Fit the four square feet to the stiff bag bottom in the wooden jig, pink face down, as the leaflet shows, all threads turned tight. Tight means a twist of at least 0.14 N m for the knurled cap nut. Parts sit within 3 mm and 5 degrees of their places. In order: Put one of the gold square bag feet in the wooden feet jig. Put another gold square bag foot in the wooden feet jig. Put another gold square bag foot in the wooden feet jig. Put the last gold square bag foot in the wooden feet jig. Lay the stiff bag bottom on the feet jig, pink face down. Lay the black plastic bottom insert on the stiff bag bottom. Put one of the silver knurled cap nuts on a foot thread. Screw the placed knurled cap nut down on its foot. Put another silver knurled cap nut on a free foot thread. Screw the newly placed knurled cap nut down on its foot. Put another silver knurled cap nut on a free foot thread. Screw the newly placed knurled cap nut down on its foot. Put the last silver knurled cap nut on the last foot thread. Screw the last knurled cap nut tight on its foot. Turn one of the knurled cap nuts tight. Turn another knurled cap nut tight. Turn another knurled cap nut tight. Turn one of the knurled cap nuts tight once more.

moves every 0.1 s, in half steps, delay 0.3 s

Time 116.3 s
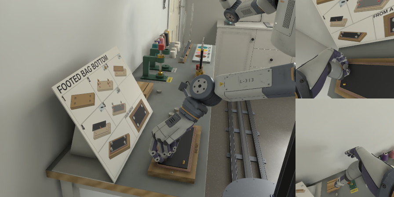C526 R528514598447557437429511570096t515488623i521606624m504606625r487607622l472604602e621547635 L513619403500600499597500523014t517467624i523439625m506438625r490459558l479460553e601539370

L498498496502554501500t499489497
L498498496500550500500t499488496m500507497r500499499
L497500498500550500500
L497500498500550500500
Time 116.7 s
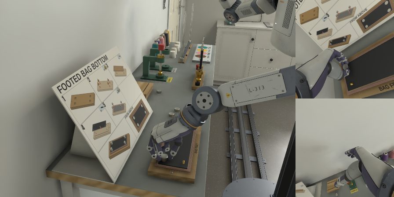C526 R527514598447557437429511570096t515488623i521606624m504606625r487607622l472604602e621547635 L513619403500600500597500477014t515467624i523439625m506438625r490458557l478459551e604534368

L497498498500556500500e493532509
L497498498500566500500r500499500e490548515
L497500498503574500500e477556525
L497500498500584500500
